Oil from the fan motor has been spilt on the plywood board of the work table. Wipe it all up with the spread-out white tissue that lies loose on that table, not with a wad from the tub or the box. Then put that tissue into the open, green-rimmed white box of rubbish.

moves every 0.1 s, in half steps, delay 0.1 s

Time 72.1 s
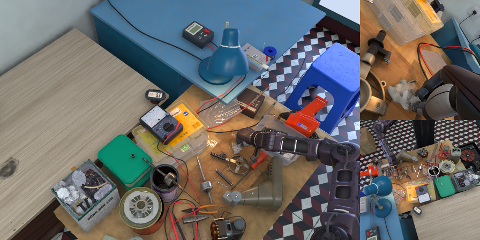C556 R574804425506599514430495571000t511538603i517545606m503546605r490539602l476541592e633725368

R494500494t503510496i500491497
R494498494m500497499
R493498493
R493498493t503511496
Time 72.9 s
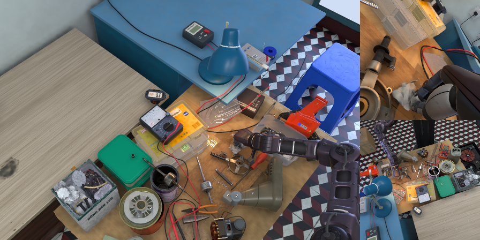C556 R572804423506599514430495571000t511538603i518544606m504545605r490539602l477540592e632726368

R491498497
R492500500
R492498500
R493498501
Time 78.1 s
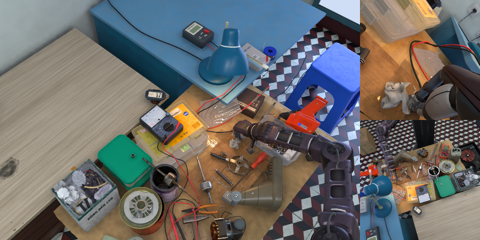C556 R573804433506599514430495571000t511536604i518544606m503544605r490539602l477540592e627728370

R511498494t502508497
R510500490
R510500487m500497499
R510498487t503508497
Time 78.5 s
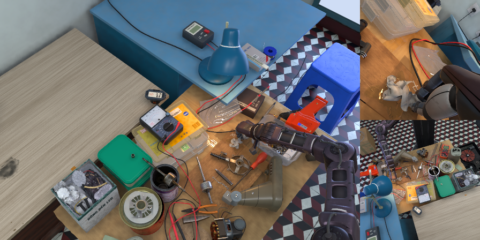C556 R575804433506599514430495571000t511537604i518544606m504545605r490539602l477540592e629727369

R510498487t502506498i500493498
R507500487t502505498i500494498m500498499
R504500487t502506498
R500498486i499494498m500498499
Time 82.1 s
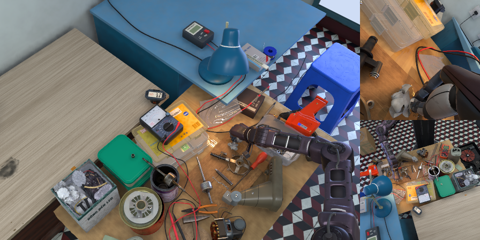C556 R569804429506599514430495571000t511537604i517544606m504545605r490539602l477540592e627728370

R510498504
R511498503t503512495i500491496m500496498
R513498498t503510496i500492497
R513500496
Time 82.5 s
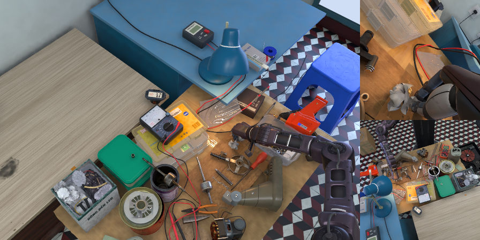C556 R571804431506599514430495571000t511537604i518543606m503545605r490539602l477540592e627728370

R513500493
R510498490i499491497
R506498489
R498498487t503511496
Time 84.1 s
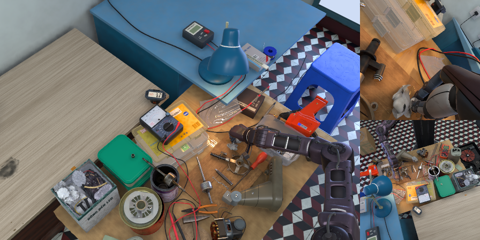C556 R568804428506599514430495571000t511537604i518544606m503544605r490539602l477540592e627728370

R489498506
R487498504
R487498504
R487498504
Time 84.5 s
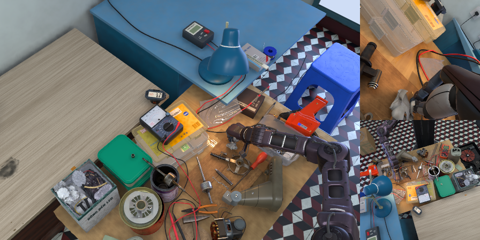C556 R565804430506599513430495571000t511537604i518543606m503544605r490539602l477540592e625729370

R487500504
R486500503
R486498503
R487498502
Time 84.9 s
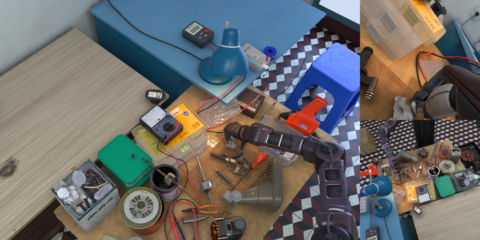C556 R563804431506599513430495571000t511537604i518543606m503544605r490539602l477540592e622730371

R487498502
R489498503
R493498501
hold
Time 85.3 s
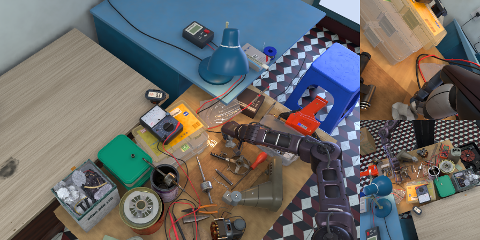C556 R560804432506599514430495571000t511537604i518543606m503544605r490539602l477540592e620731371

hold
hold
hold
hold
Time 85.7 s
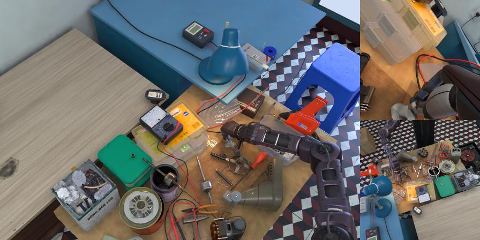C556 R560804432506599514430495571000t511537604i518543606m503544605r490539602l477540592e620731371

hold
hold
hold
hold
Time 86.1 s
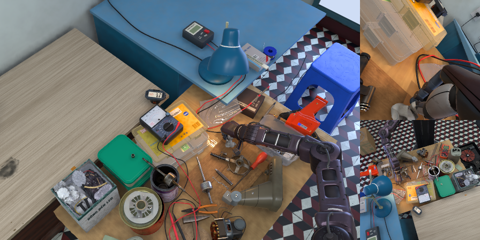C556 R560804432506599514430495571000t511537604i518543606m503544605r490539602l477540592e620731371

hold
R503498494501500499500
R504498490503498497500
R507498487503498497500
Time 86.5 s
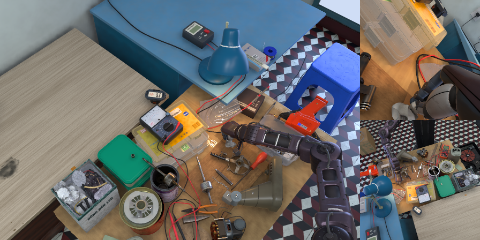C556 R560804431507599514430495571000t511537604i518543606m503544605r490539602l477540592e620731371

R508498486504498496500
R508500486
R507500487504498496500
R508498489
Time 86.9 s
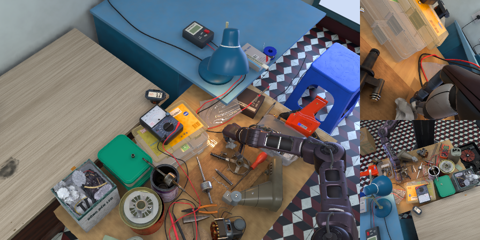C556 R562804429509598516429495570000t511537604i518543606m503544605r490539602l477540592e622731371

R507498487504498496500
R508500486
R507500487504498496500
R508498489
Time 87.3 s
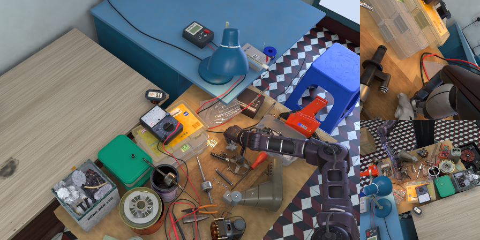C556 R564804427511598519428495569000t511537604i518543606m503544605r490539602l477540592e625730370

R508500489503500497500
R510500487
R510500490
R510500490t503511496i499491496m500496498
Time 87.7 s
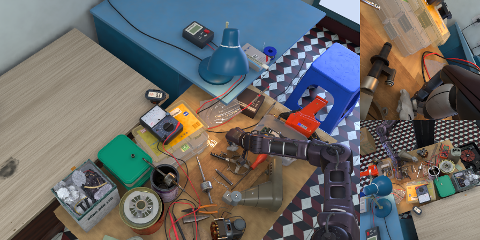C556 R566804425513597521428495569000t511537604i518543606m503544605r490539602l477540592e627730369

R510500490t502507498i499493498m500497499
R511500489
R510500490
R511500491t503508497
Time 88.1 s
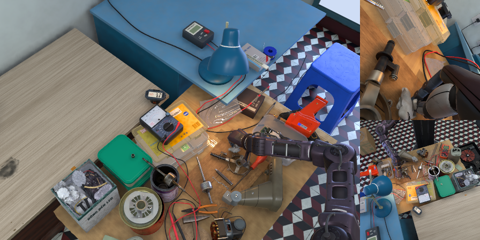C556 R568804423513597521428495569000t511537604i518543606m503544606r490539602l477540592e629729369

R511500491t502507498
R513500490
R510500490
R510500490
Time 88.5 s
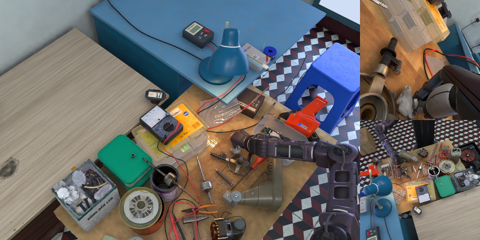C556 R570804422513597521428495569000t511537604i518543606m503544606r490539602l477540592e631728368

R510500490
R511500491
R513500493
R513500493
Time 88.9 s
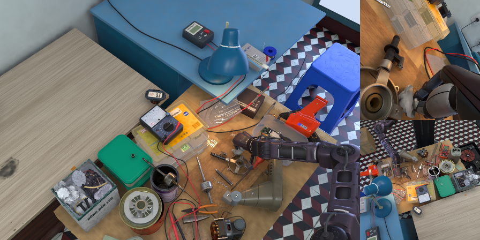C556 R572804420513597521428495569000t511537604i518543606m503544606r490539602l477540592e633727367

R513500496
R514500497t503508497i499492497
R513500498t502507498i499493498
R510500498
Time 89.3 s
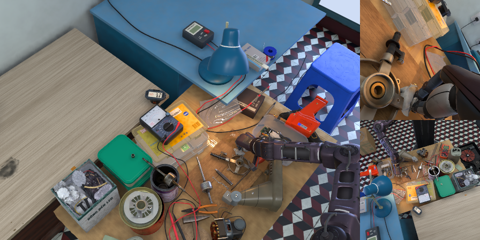C556 R575804420513597521428495569000t511537604i518543606m503544606r490539602l477540592e635726367

R509500503
R507500504
R504500507
R500500508
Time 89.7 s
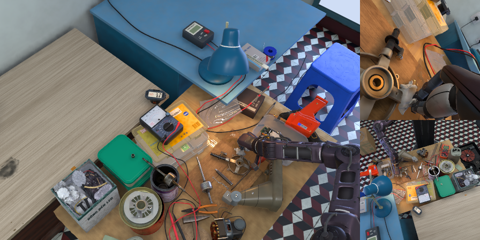C556 R577804420513597521428495569000t511536605i518543606m503544606r490539602l477540592e636725366

R497500509
R499500507
R499500507
R499500507
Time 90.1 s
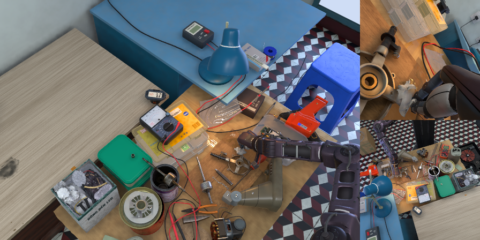C556 R577804422513597521428495569000t511536605i518543606m503543606r490539602l477540592e635725367

R497500509
R497500509
R499500507
R499500507
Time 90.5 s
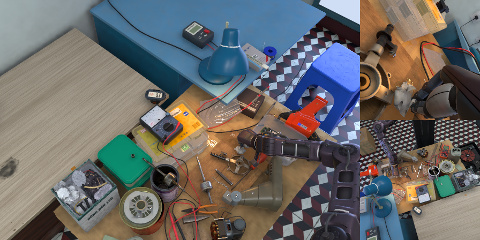C556 R576804424513597521428495569000t511536605i518543606m503543606r490539602l477540592e634726367

R499500507
R500500508
R500500508
R497500509
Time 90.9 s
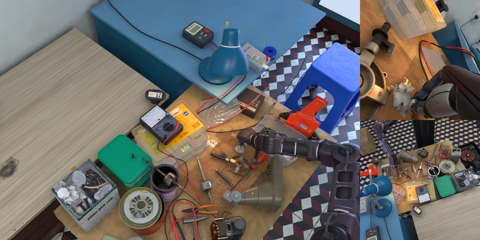C556 R577804426513597521428495569000t511536605i518543606m503543606r490539602l477540592e634726367

R497500509
hold
hold
hold
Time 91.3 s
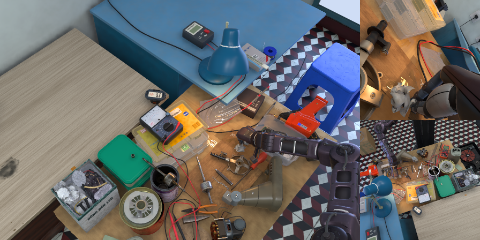C556 R576804427513597521428495569000t511536605i518543606m503543606r490539602l477540592e633726368

R499500501
R499500504
R499500507
R499500507
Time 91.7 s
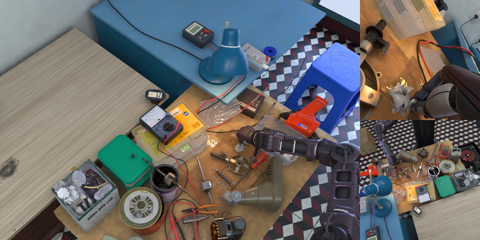C556 R576804428513597521428495569000t511536605i518543606m503543606r490539602l477540592e632727368

R497500509
R496500507
R496500507
R494500506
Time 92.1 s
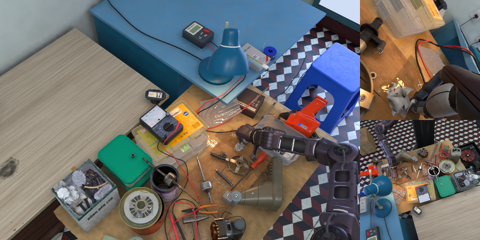C556 R576804429513597521428495569000t511536605i518543606m503543606r490539602l477540592e631727368

R493500504
R493500504
R493500504
R492498506
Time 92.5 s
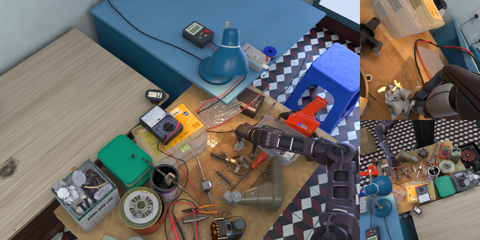C556 R575804431513597521428495569000t511536605i518543606m503543606r490539602l477540592e630728369

R492498506t503510496i499493497m501497498
R493500507t502508497
R494500506e490498504
R493498504m500497499e489496506
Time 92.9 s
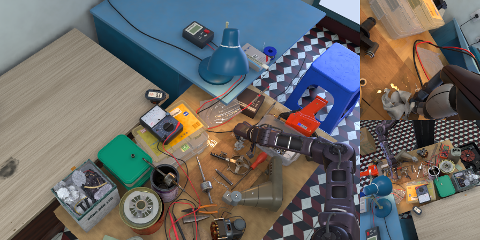C556 R573804432513597520428495569000t511536605i518542605m503543605r490539602l477540592e628728369

R493498504
R493498504
hold
Rt503510497
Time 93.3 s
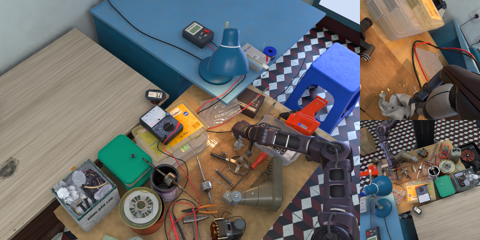C556 R572804433513597520428495569000t511535605i518541605m503543606r490539602l477540592e626728370

hold
hold
Rt503511497
Ri499493498
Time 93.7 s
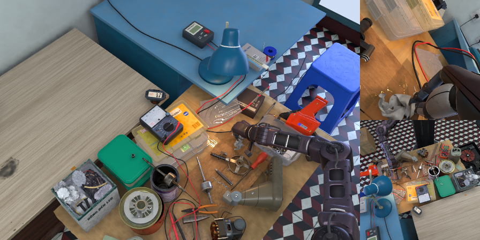C556 R572804433513597521428495569000t511535605i518541605m503543606r490539602l477540592e626728370

Rt503512496m501497498
Rm501496498
Rt502509497i498494497m500496498
hold
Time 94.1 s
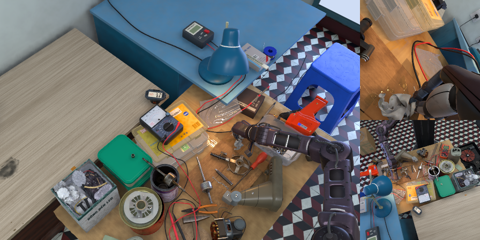C556 R572804433513597521428495569000t511536605i519542606m504544606r490539602l477540592e626728370

R497500497
R494500497i499493498
R493500496
R493500496
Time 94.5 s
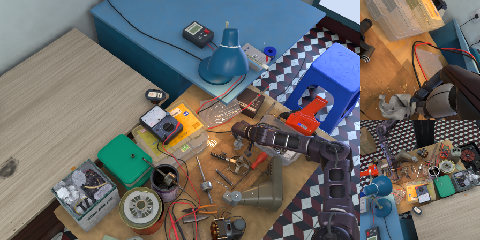C556 R572804433513597521428495569000t511536605i518542605m503543606r490539602l477540592e626728370

R493500496
R490500496
R490500496
R491500497t503510497
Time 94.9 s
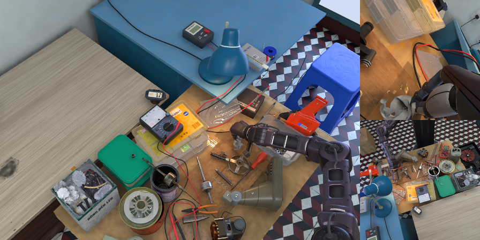C556 R570804433513597521428495569000t511536605i519542605m503543606r490539602l477540592e625728370

R493500496
R493500496t503512496i498493497
R491500497t503510497
R491500497t503512496
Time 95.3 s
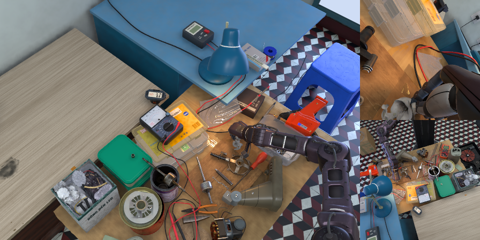C556 R569804432513597521428495569000t510536605i518542605m503543606r490539602l477540592e625729370

R493500499t503510497
R493498499
R493498499
R491500497t503509497i500493497
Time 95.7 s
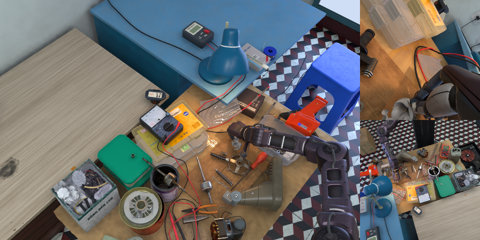C556 R567804432513597521428495569000t510536605i517542605m502543606r490539602l477540592e624729371

R491500497
R493500499
R492500500t503510496
R492500500t503509498
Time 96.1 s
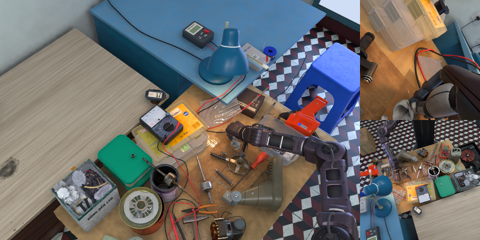C556 R566804432513597521428495569000t511536605i519542605m503543606r490539602l477540592e623730371

R490500499t503510497
R493500499
R493500499t503511496i498493497m501496498
R493500499t503513496i498492497m501495498
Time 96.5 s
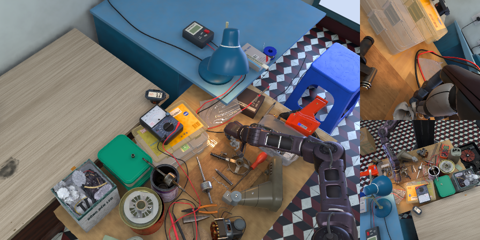C556 R564804432513597521428495569000t511536605i519542605m503543606r490539602l477540592e622730371

R492500500t503514495i498491497
R492500500t503510497i499493498m501496499
R492500500t503509497
R493498499
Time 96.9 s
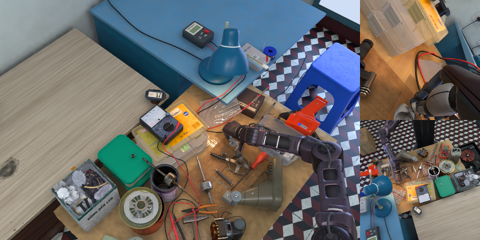C556 R563804433513597521428495569000t510536605i518542605m503543606r490539602l477540592e621731371

R493498499
R493498501m500497498
R493498501
R493500501
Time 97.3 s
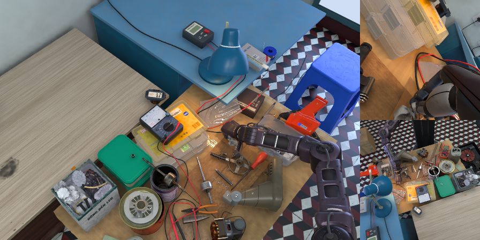C556 R561804433513597520428495569000t511536605i518542605m503543606r490539602l477540592e620731371

R494498500t503510497
R493498501t503509497
R493498501
R493498501t503510497
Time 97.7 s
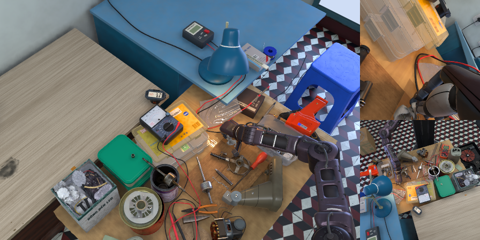C556 R560804434513597520428495569000t510536605i518542605m503543606r490539602l477540592e618731372

R493498501
R493498501
R494498503
R494498503t503511496i499493497m501496498
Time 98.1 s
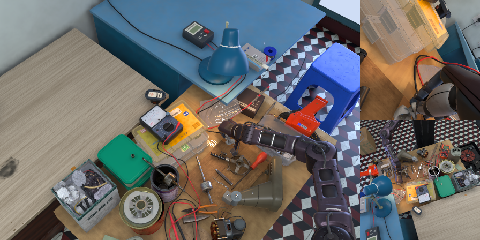C556 R559804434513597521428495569000t510536605i518542605m503543606r490539602l477540592e617732372

R493498501
R493498501
R494498500t503512496i499492497
R496500501
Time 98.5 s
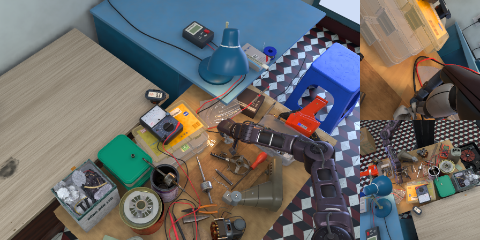C556 R558804435513597521427495569000t511536605i518542605m504543606r490539602l477540592e615732372

R493498501
R493498501t503513496
hold
Ri499492497
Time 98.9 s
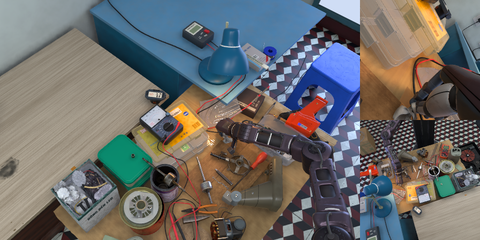C556 R556804436513597520428495569000t511536605i518542605m504543606r490539602l477540592e614732372

Rt503514495
Rm500495498
hold
Ri499491496
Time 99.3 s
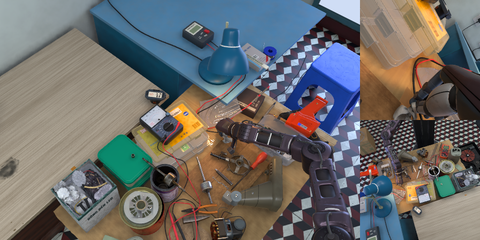C556 R556804436513597521428495569000t511536605i518542605m503543606r490539602l477540592e614732372

Rt503515494m500495497
R504498496t503516494i498491496
R507498493499500501500
R508498491497500503500
